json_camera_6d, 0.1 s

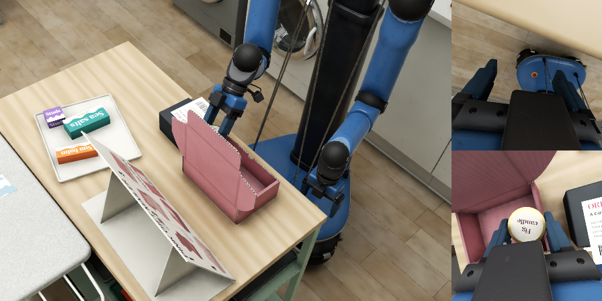R -34 -50 1466, -41 86 30, -59 -51 63, 56. L 277 156 1610, -7 65 76, -78 -51 37, 94. Base. Camera 2072, 7 -65 -76
{"right": {"position": [-0.034, -0.050, 1.466], "rotation": [-0.697, -0.082, -0.713, -0.587, -0.506, 0.632], "gripper": 0.056}, "left": {"position": [0.277, 0.156, 1.610], "rotation": [-0.627, 0.561, -0.540, -0.776, -0.512, 0.369], "gripper": 0.094}, "base": [0.000, 0.000, 0.000]}

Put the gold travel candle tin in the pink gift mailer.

{"right": {"position": [0.008, -0.019, 1.454], "rotation": [-0.689, -0.007, -0.725, -0.603, -0.549, 0.579], "gripper": 0.047}, "left": {"position": [0.277, 0.157, 1.610], "rotation": [-0.627, 0.561, -0.540, -0.775, -0.513, 0.368], "gripper": 0.094}, "base": [0.000, 0.000, 0.000]}
